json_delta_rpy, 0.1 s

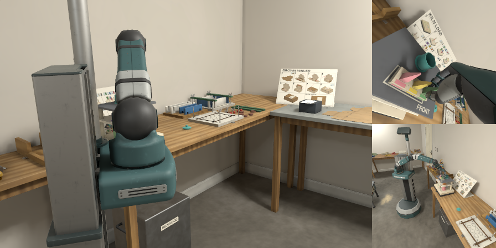R 127 767 1071, 32 10 -94, -33 94 -1, 6, tips 15 36 125, 21 59 126, 4 54 125. Base. Camera 4 -801 1326, 22 94 -25, 97 -23 -3

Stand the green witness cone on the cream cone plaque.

{"arm": {"position": {"x": 0.4, "y": -0.9, "z": -1.2}, "rotation": {"roll": 2.0, "pitch": -0.3, "yaw": 0.0}, "grip": 0.00}}
